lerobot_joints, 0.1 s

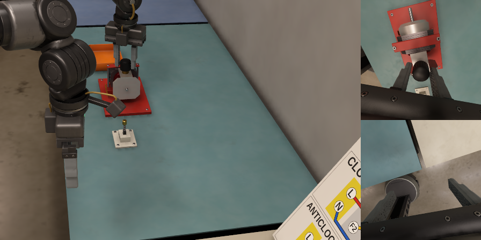R joints -28 136 36 109 -74 36 140, 451 -412 236, 0 0 -100, 0 -100 0, 110. L joints 122 15 -127 89 -63 31 -128, 578 180 137, 0 0 -100, 94 -33 0, 38. Torso joints 677. Camera 508 -1218 868, 15 82 -55, 99 -13 7
{"right_j1.pos": -27.7, "right_j2.pos": 135.6, "right_j3.pos": 35.7, "right_j4.pos": 109.5, "right_j5.pos": -73.7, "right_j6.pos": 36.3, "right_j7.pos": 139.8, "right_grip.pos": 100, "left_j1.pos": 122.3, "left_j2.pos": 15.2, "left_j3.pos": -127.0, "left_j4.pos": 88.7, "left_j5.pos": -63.2, "left_j6.pos": 31.4, "left_j7.pos": -128.5, "left_grip.pos": 35, "t1.pos": 677.0}

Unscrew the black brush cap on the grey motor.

{"right_j1.pos": -27.6, "right_j2.pos": 135.6, "right_j3.pos": 35.7, "right_j4.pos": 109.5, "right_j5.pos": -73.7, "right_j6.pos": 36.3, "right_j7.pos": 139.9, "right_grip.pos": 100, "left_j1.pos": 122.3, "left_j2.pos": 15.3, "left_j3.pos": -127.0, "left_j4.pos": 88.7, "left_j5.pos": -63.2, "left_j6.pos": 31.4, "left_j7.pos": -128.3, "left_grip.pos": 19, "t1.pos": 677.0}
